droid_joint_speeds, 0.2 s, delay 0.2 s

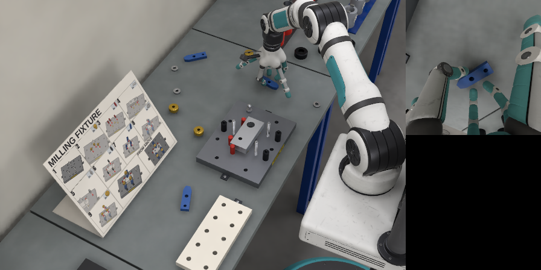R joints 48 63 69 0 48 58, 505 -485 28, 0 0 -100, -27 -96 0, 41, tips 0 -29 147, 113 -37 129, 17 23 147, -16 23 147, -112 -37 129. Torso joints 772. Base. Camera 25 975 1497, 30 -58 -76, -90 -44 -2

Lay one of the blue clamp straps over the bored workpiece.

[0.00, 0.03, -0.03, 0.00, -0.01, 0.00, 0.74, 0.000, 0.000, 0.000, 0.000, 0.000, 0.000, 0.000, 0.000, 0.000, 0.000, 0.000, 0.000, 0.000, 0.000, 0.000, 0.000, 0.000, 0.000, 0.00]
